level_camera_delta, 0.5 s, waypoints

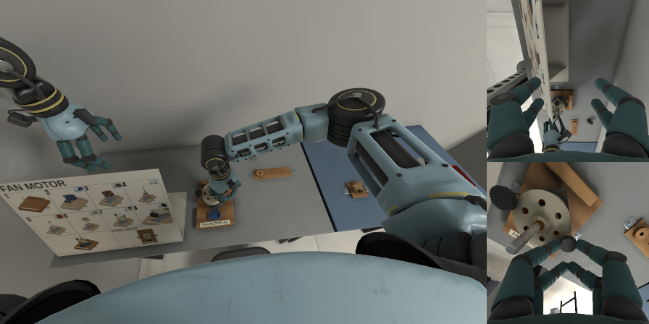R -56 540 217, 6 100 -6, 70 0 72, 19, tips 18 -17 130, 19 18 131, -19 6 128, -19 -6 128. L -358 335 249, 0 100 0, -11 0 99, 77, tips 18 47 131, 19 -47 131, -19 -47 131, -19 46 131. Base. Head -8 57. Camera 1450, 0 84 54, 100 0 0

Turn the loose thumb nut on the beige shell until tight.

R504500504500463500504t500497500i500503500m500503500r500497500 L500500500500500500499t500500500i500500500m500500500r500500500
